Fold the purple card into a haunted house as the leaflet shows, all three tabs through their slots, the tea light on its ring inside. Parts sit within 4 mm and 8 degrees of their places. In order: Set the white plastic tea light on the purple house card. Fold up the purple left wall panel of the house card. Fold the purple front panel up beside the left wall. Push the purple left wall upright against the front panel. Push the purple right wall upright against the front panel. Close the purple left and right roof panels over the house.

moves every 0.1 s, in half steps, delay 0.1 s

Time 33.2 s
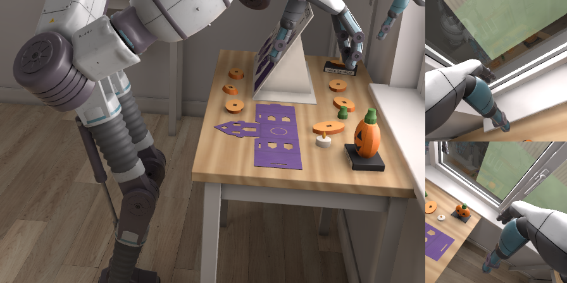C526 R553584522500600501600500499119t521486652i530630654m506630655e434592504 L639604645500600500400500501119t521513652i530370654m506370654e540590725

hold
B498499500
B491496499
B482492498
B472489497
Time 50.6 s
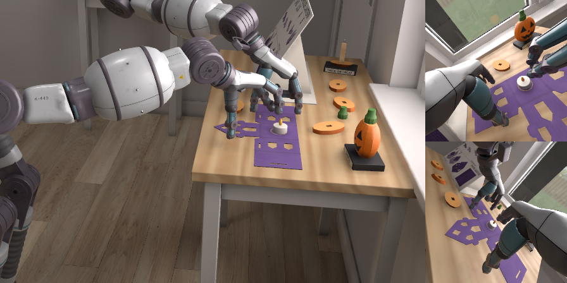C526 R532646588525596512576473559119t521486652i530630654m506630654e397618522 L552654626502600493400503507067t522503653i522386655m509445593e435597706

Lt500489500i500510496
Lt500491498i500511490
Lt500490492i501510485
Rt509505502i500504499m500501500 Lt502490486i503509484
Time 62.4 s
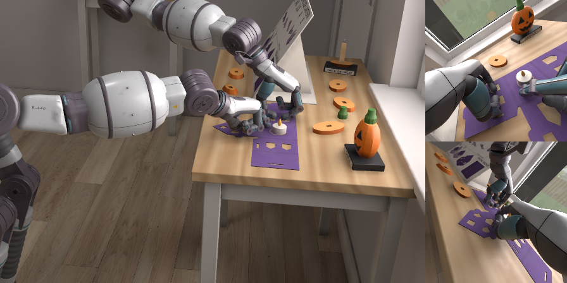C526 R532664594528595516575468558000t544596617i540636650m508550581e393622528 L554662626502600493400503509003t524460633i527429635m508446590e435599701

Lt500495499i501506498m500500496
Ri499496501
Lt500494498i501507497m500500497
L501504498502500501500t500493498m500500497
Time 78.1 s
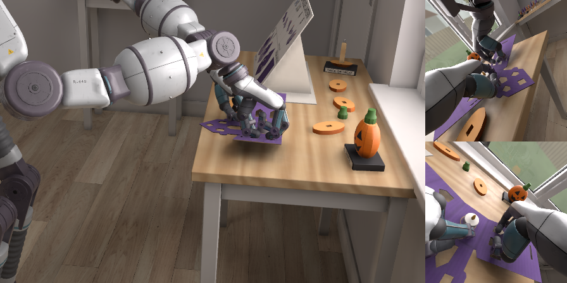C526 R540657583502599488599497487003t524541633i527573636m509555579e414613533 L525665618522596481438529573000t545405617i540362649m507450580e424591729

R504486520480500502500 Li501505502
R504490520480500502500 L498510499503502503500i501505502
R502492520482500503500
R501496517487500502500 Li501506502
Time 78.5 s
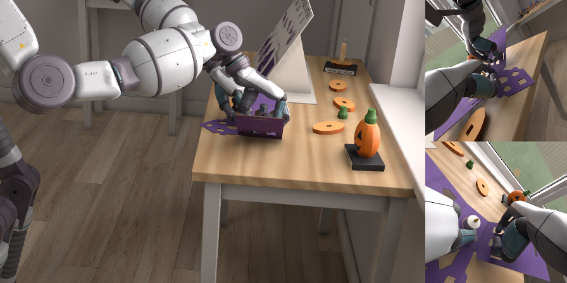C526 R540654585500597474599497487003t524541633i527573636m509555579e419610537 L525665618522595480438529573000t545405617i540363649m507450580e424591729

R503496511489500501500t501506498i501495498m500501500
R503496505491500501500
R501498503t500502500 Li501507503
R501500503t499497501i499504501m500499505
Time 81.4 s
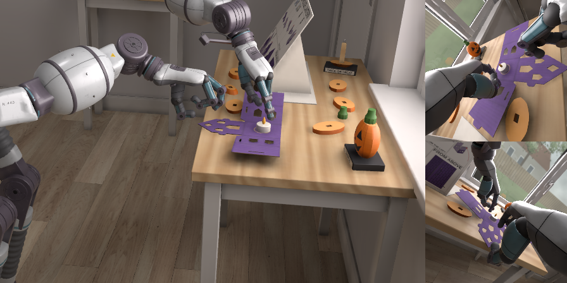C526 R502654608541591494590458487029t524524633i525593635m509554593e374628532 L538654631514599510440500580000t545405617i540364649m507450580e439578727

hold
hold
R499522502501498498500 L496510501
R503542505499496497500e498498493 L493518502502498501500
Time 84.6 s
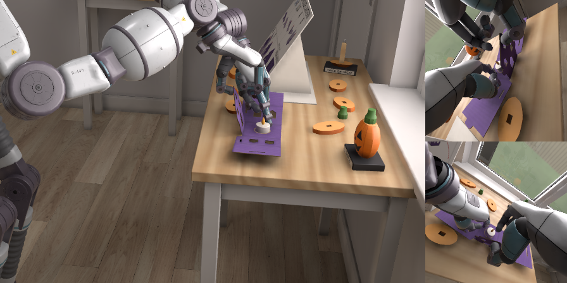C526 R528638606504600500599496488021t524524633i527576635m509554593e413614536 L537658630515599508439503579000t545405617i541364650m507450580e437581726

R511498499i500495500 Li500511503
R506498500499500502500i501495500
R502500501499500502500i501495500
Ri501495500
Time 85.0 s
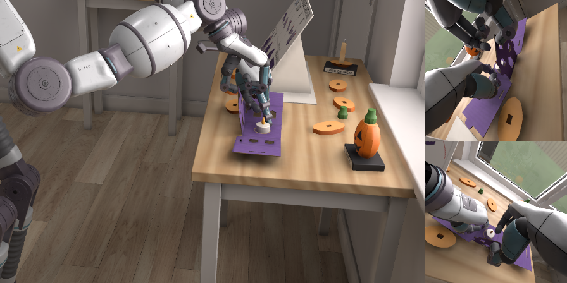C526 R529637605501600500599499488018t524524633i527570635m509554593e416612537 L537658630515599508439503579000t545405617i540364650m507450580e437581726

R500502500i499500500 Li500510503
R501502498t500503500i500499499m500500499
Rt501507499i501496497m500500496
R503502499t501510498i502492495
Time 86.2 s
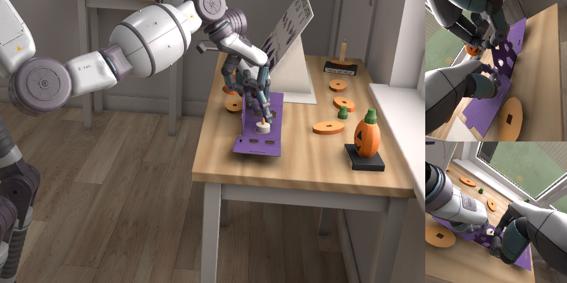C526 R529637605501600500599499488000t525539632i529558632m509555582e416612537 L537658630515599508439503579000t545405617i540364650m507450580e437581726

Rm500501497
Li500510503
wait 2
L501506504
L501498504
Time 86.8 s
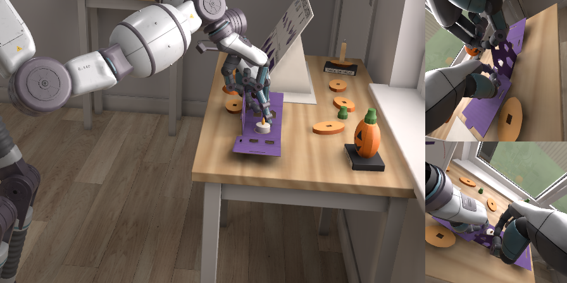C526 R529637605501600500599499488000t525540632i530558632m509556578e416612537 L537658630515599508439503579000t545405617i540364650m507450580e437581726

L503492503
L503486503
R506504500 L500478508506500502500
R511504499 L491470514506496502500i500494498
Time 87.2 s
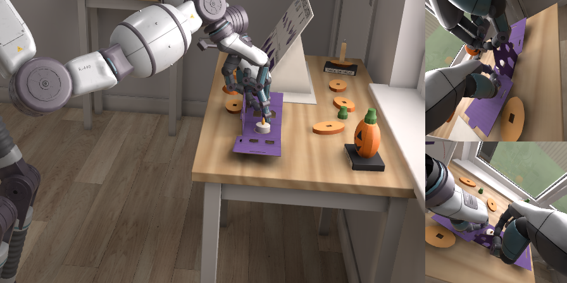C526 R529637605501600500599499488000t525540632i530558632m509556578e416612537 L537656630514599510439501579000t545405617i540373652m507450580e438580727

L478468529502488501500i500491497
L465470539496480499500
L451476550493472496500i500495499
L442480553490468493500
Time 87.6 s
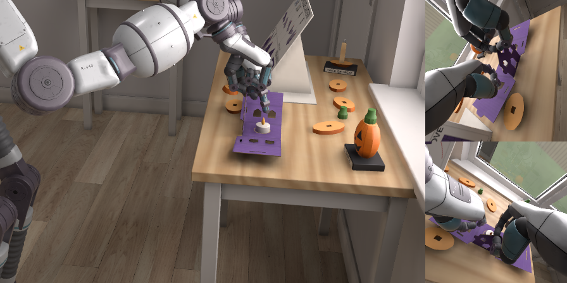C526 R531637605500600500599500488000t525540632i530558632m509556578e417612537 L533650636513598512433500574000t545405617i540366650m507450580e434578733

L430488556492466493500
L421494559494464494500
L417504558495468494500e414504555
L415512557497472495500e417498550
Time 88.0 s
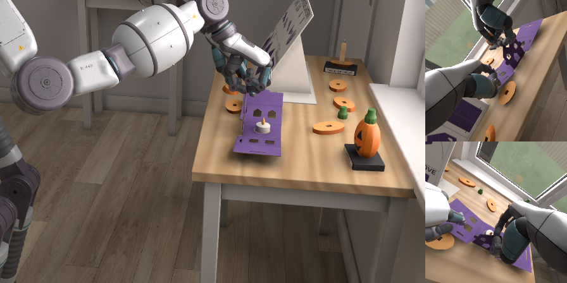C526 R531637605500600500599500488000t525540632i530558632m509556578e417612537 L519646648516598509417508555000t545405617i540363650m507450580e417580746

L412524552499478497500e421494545
L412532548500486500500
L425530539502490501500
L445524529502492501500
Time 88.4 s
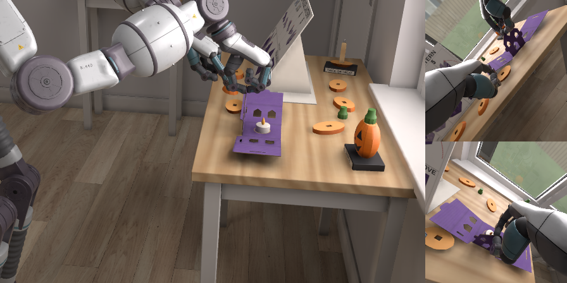C526 R531637605500600500599500488000t525540632i530558632m509556578e417612537 L501650660517598510409512540000t545405617i540363650m507450580e400579756

L470514516
hold
hold
hold
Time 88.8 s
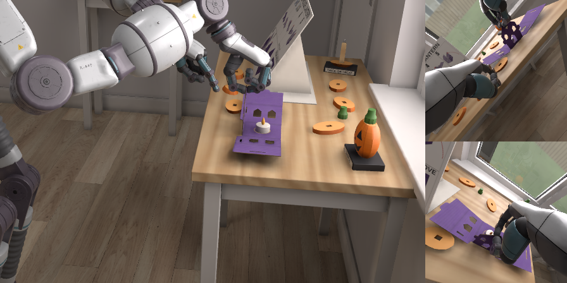C526 R531637605500600500599500488000t525540632i530558632m509556578e417612537 L493652664517598511408512537000t545405617i540364650m507450580e394578760

hold
hold
Lt501499500i500498499m500501501
Lt512492497i500487493m500504518
Lt522484493i499478487m499474563
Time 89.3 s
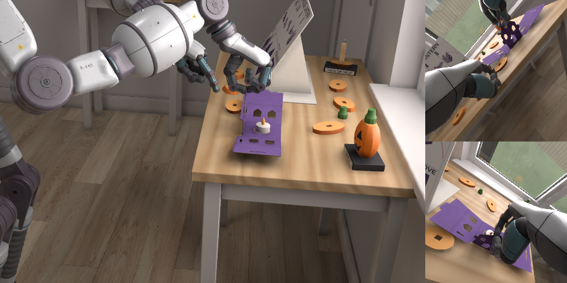C526 R531637605500600500599500488000t525540632i530558632m509556578e417612537 L493653664517598511408511537000t545404617i540362649m507451581e394578759

Rt501507498 Lt525477484i498466476m499406571
Lt518474476i497475480m499362528
Lt507481480i498486487m500389490
Lt501489487i499495495m500448475
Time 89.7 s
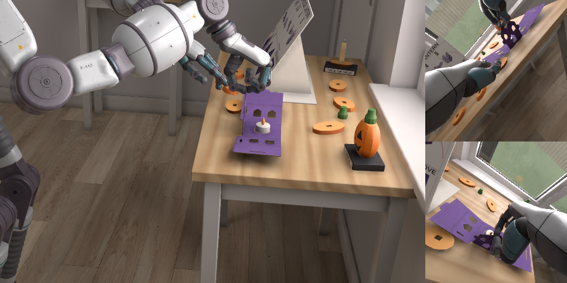C526 R531637605500600500599500488000t525540632i530558632m509556578e417612537 L493653664517598511408511537021t575378598i537329626m506343651e394578759

Lt497498498i500495494m500487489
Lt499500500m500491491
L503514499498500499500t498500501i501497496
L509536499496498499500t500499500i501497496
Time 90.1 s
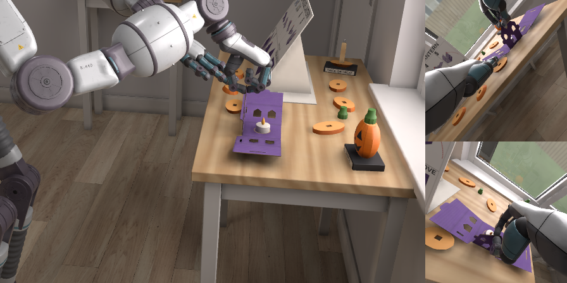C526 R531637605500600500599500488000t525540632i530558632m509556578e417612537 L493653664517598511408512537033t573372592i537326623m506313629e394578759

L518552497494498498500
L530550497i500497496
L543536497t500500499i500497496
L550520495498500499500t499499500e528516477
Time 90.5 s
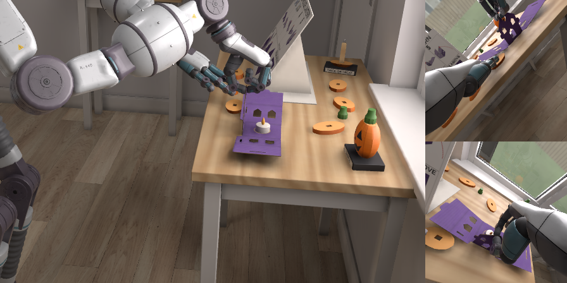C526 R531637605500600500599500488000t525540632i530558632m509556578e417612537 L498663663517598508408513536034t574372592i537325623m506310626e394583756

L552506493497502497500e531508482
Ri501493495 L552494493497504495500t499500500e527502487
L545488485494510494500i501496494e523496493
L530488472489518495500
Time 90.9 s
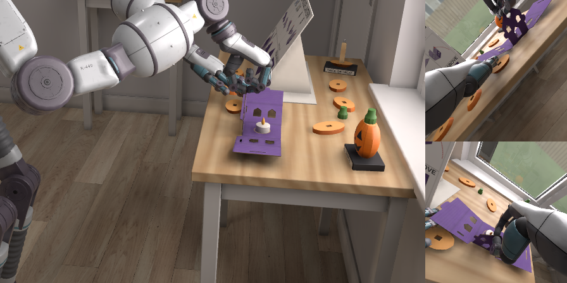C526 R531637605500600500599500488000t525540632i529558632m509556578e417612537 L509663661519598506409516538034t572372591i537325623m506310626e400585752

L516492461484524497500
L512488460482526498500i500497496
L511486459481526500500i500496495
L511484459487528502500i500497497
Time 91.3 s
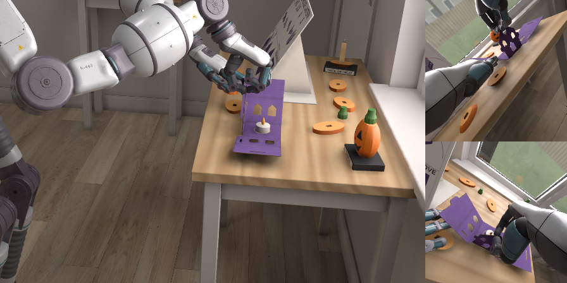C526 R531637605500600500599500488000t525540632i529558632m509555578e417612537 L513661652521597492417522551034t572372591i537324622m506310626e405582752

L509486463493526502500i500499498
L510488469497522501500i500503503
L506494481497514501500i501501500
L502496492i501499498
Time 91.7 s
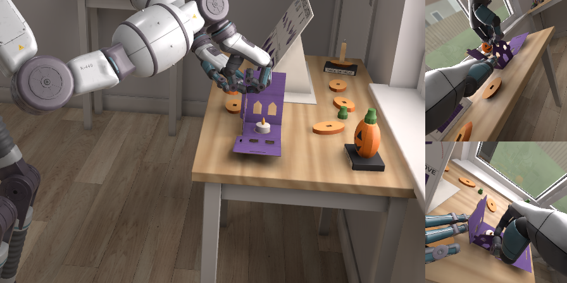C526 R531637605500600500599500488000t525540632i529558632m509555578e417612537 L515658645518597484427524564034t572372591i537324621m506310626e415574752

L500500500500502500500
Li501498497
Li501499499
L501502498i501500500
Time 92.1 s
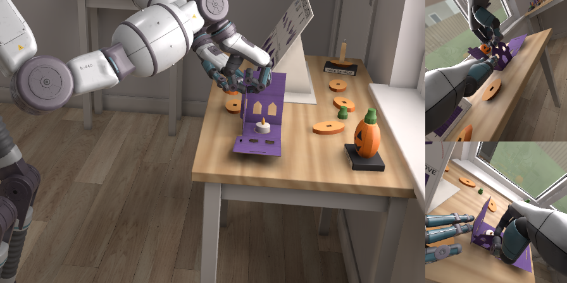C526 R531637605500600500599500488000t525540632i529558632m509555578e417612537 L515658644518597484428524565035t572372591i537323619m506310626e416573752

L499500496
L498500493
L499500491
L499498491
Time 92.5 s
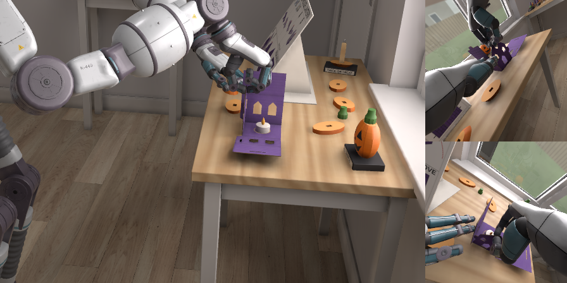C526 R531637605500600500599500488000t525540632i529558632m509555578e417612537 L515658643518597484428524565035t572372591i538323619m506310626e417573751

L499498491i501500501
L499498491
L500498492i501500500
L500498492i500499499
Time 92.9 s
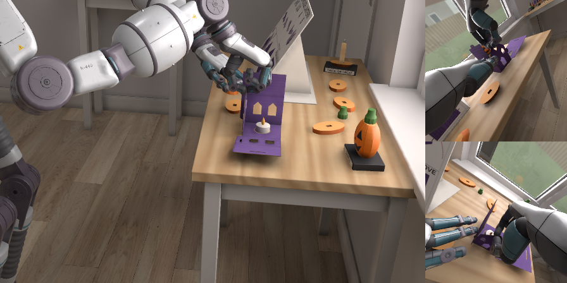C526 R531637605500600500599500488000t525540632i529558632m509555578e417612537 L514657642518597484428524565035t572372591i538323620m506310626e417574751

L499498489
L499500489
L499500489i501499498
R500500500 L499500502i502498498
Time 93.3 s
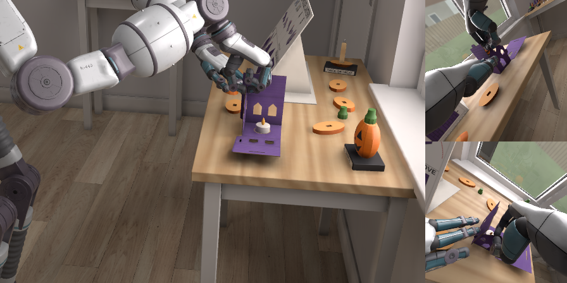C526 R531637605500600500599500488000t525540632i529558632m509555578e417612537 L514657640518597484428524565035t572372591i536323620m506310626e417575750

L501500504i503499498
hold
Li500499499
Li500501501
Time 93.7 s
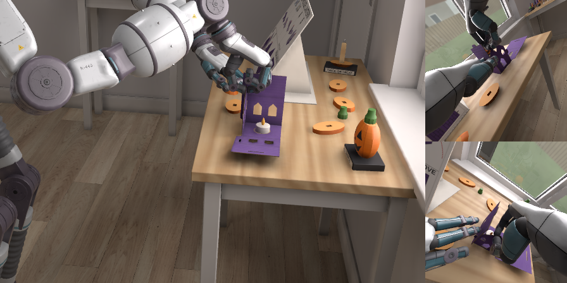C526 R531637605500600500599500488000t525540632i529558632m509555578e417612537 L514657640518597483428525565035t572372591i538322618m506310626e417575750

hold
Rt501505499i501495497
Rt500501500i500499499
Rt500499500i500501500
hold
Rt500499499i500501500
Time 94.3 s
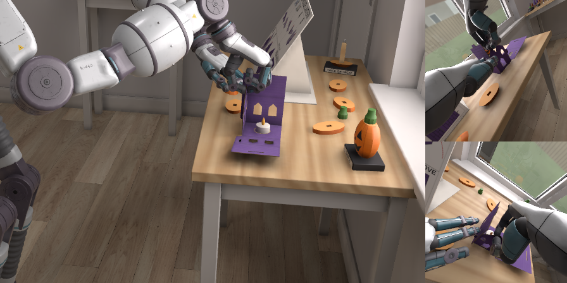C526 R531637605500600500599500488000t525539632i529559632m509555578e417612537 L514657640518597484428524565035t572372591i538323619m506310626e417575750

Rt500499500
Rt500496500i499504501
Rt500492501i498511502m500499505
Rt500491501i498518502m500500507
Rt500491501i498517501m500500507
Rt499491503i498517501m500500508
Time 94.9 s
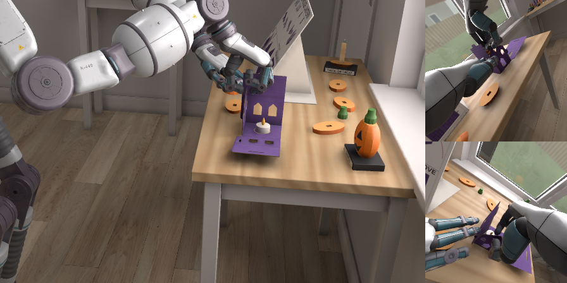C526 R531637605500600500599500488011t525531632i527569634m509555582e417612537 L514657640518597484428524565035t572372591i538323619m506310626e417575750

Rt497491508i498514501m500500507
Rt499495506m500499506
Rt500498502i499505500
R500498500t501501497
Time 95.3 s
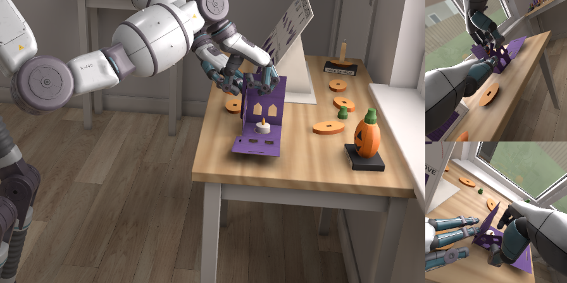C526 R531637605500600500599500488030t523521639i525588635m509555591e417612537 L514657640518597484428524565035t572372591i538323619m506310626e417575750

R501486498t501502496e512488483
R499472491500498500500t501502496e514484475
R499464477503494499500t500503497e506488466
R497468463505486497500t500503498
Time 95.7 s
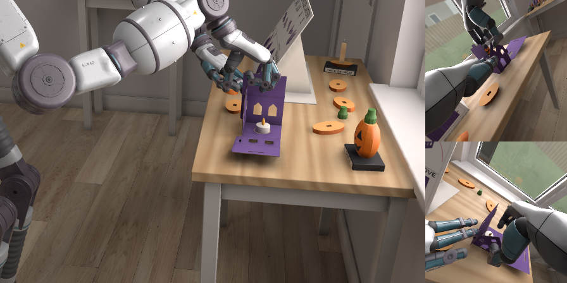C526 R531634604501600500599499489029t524523635i525590635m509554592e419610535 L514657640518597484428524565035t572372591i538323619m506310626e417575750

R497478449506476495500t500503499
R497490436508470496500
R499498430510466495500
R499498430510466495500
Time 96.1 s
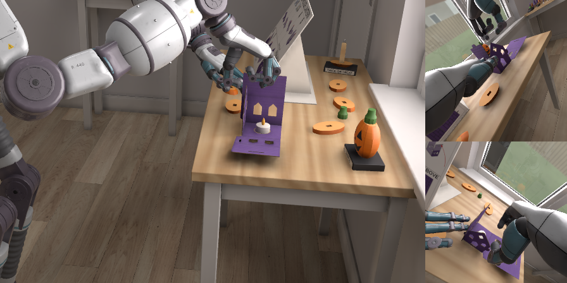C526 R530629594503600503600497504026t524526633i525590635m509554592e416608522 L514657640518597484428524565035t572372591i538323619m506310626e417575750

R497498430510466495500
R496498432510466495500
R497500430510466495500
R499500430510466495500
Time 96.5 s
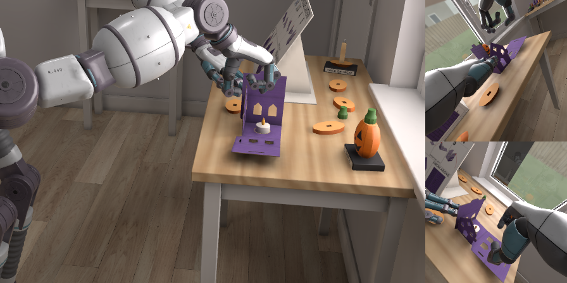C526 R529628580506599511595491529025t524526633i525590635m509554592e409604504 L514657640518597484428524565035t572372591i538323619m506310626e417575750

R499500430510466495500
R498504439510468495500
R500526460508476496500
R500546485505484497500
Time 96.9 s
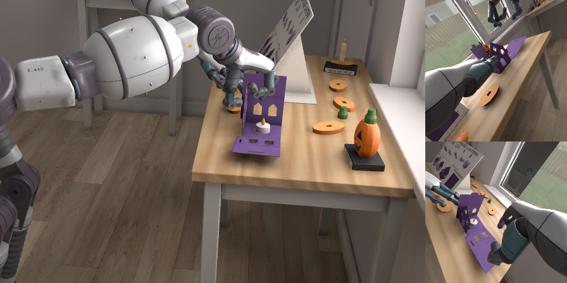C526 R529628566506598518585485550025t524526633i525590635m509554592e404597490 L514657640518597484428524565035t572372591i538323619m506310626e417575750

R501554504
R503544511
R502524507 L500500500
hold
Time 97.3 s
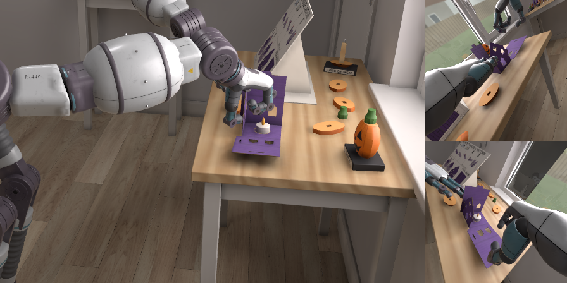C526 R529638566506598521581483556025t524526633i525590635m509554592e403598491 L514657640518597484428524565035t572372591i538323619m506310626e417575750

hold
hold
Rt501501500i500502501
Rt522512504i499516506m499501512
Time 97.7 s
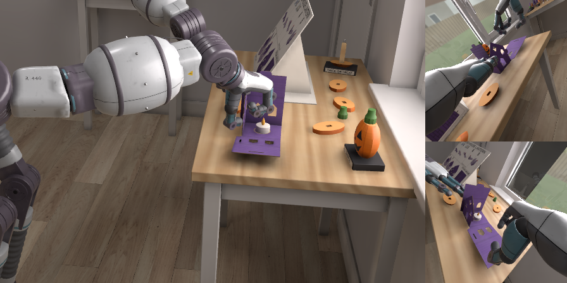C526 R529639566506598521581483556025t524526633i525590635m509554592e403599492 L514657640518597484428524565035t572372591i538323619m506310626e417575750

Rt550536498i501541509m497520545
Rt560559483i504567496m496578561
Rt541574464i511563484m498629523
Rt501572457i510545477
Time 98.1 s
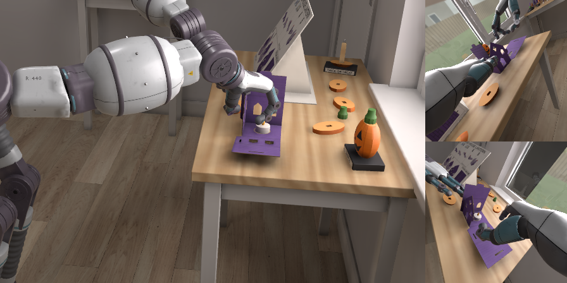C526 R529639566506598521581483556032t582568629i526645641m505596653e403599492 L514657640518597484428524565035t572372591i538323619m506310626e417575750

Rt487547469i509518487
Rt490522482i504504496m501514488
Rt494503500i503493507m501490508
Rt494489514i503481516m501426524
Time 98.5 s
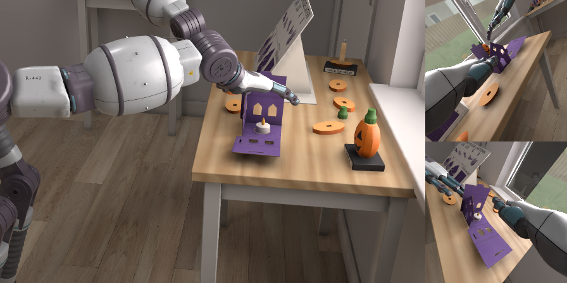C526 R529639566506598521581483556031t578626590i537673624m506683632e403599492 L514657640518597484428524565035t572372591i538323619m506310626e417575750

Rt484479523i504475519m501375490
Rt472474521i502472518m501385440
Rt474482512m501438430
Rt482491506i500490505
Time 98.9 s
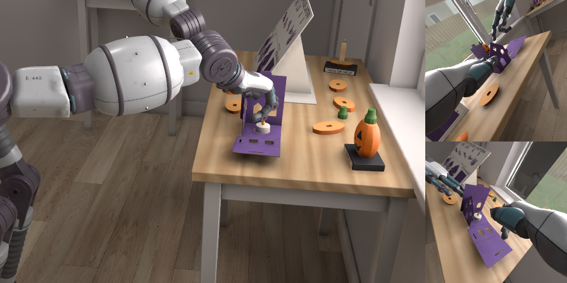C526 R529639566506598521581483556000t556604615i540644646m507552608e403599492 L514657640518597484428524565035t572372591i538323619m506310626e417575750

Rt494496500i500495502
Rt499496502m500501493
R500506506t500497501i500498501
R497524522t500498500
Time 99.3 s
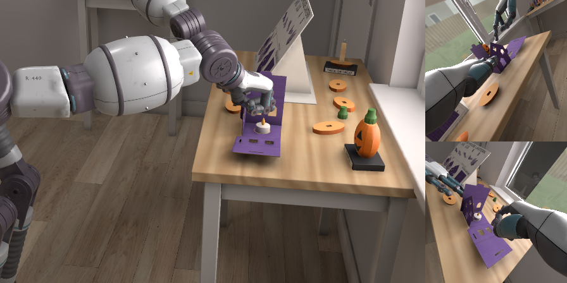C526 R529639566506598521581483556000t545597617i540637649m508549583e403599492 L514657640518597484428524565035t572372591i538323619m506310626e417575750

R496544539502498501500t499499499
R496560553
R497562556
R496554541
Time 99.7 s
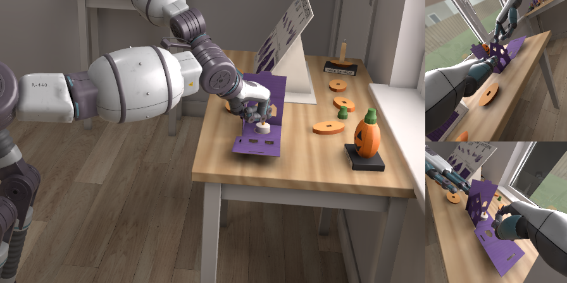C526 R528649575505597522581483556000t544596617i540636650m508550581e403602497 L514657640518597484428524565035t572372591i538323619m506310626e417575750

R498542520
R498536506
R499532504
R499526502
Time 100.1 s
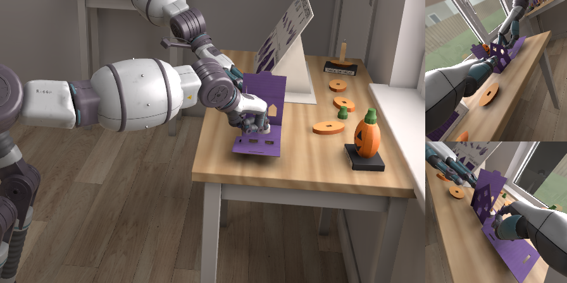C526 R528658579506597522581483556000t544595617i540636650m508550581e403606502 L514657640518597484428524565035t572372591i538323619m506310626e417575750

R499520502
R499510504
R501502504
R500500506
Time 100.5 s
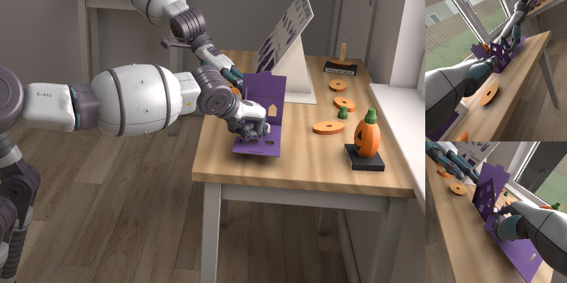C526 R528661580506597522581483556000t544595617i540636650m508550581e403607504 L514657640518597484428524565035t572372591i538323619m506310626e417575750

R500500506
R500500506
R501500504
R499500504
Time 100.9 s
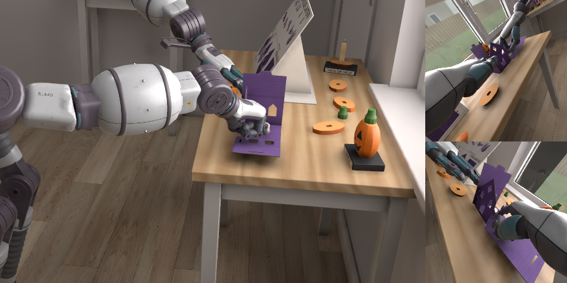C526 R528661581506597522581483556000t544595617i540636650m508550581e403607504 L514657640518597484428524565035t572372591i538323619m506310626e417575750

R498500499
R500498492
R502498488
hold
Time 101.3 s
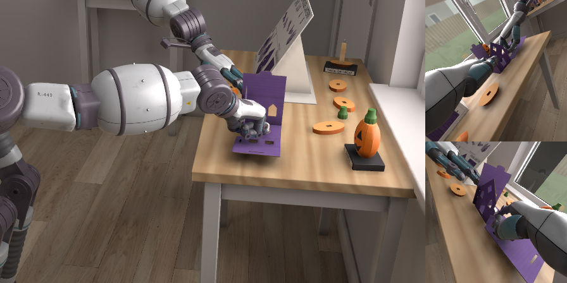C526 R528661581506597522581483556000t544595617i540636650m508550581e403607504 L514657640518597484428524565035t572372591i538323619m506310626e417575750

hold
R501500498
hold
hold
hold
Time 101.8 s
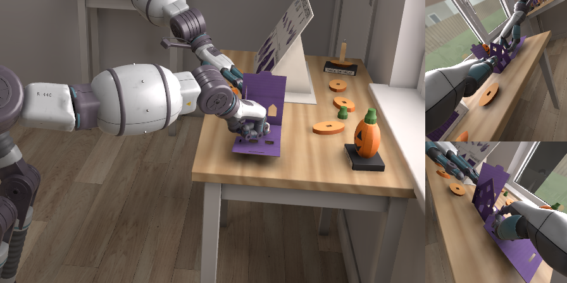C526 R528661580506597522581483556000t544595617i540636650m508550581e403607504 L514657640518597484428524565035t572372591i538323619m506310626e417575750

R500496500 L497500501
R499484497 L494498506498500499500
R498466493 L485496508497498497500
R498450485 L474492511494494492500
R495440469 L460488506491490489500
